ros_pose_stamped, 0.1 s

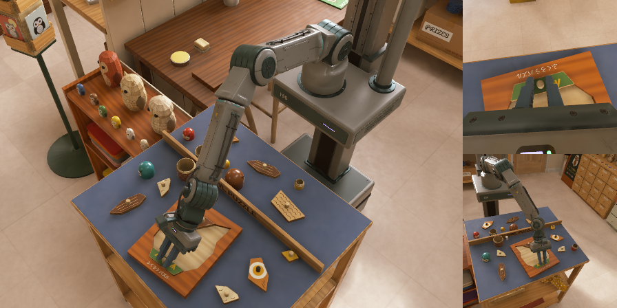R 838 121 41, 61 -1 -79, -2 -100 0, 19. Camera 1076 624 1144, -43 -45 -78, -73 68 1
pose: {position: {x: 0.8380, y: 0.1210, z: 0.0406}, orientation: {x: 0.947, y: -0.011, z: 0.321, w: 0.003}}
gripper: {position: 0.0189}

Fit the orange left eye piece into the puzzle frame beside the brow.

pose: {position: {x: 0.8381, y: 0.1210, z: 0.0450}, orientation: {x: 0.947, y: -0.011, z: 0.321, w: 0.003}}
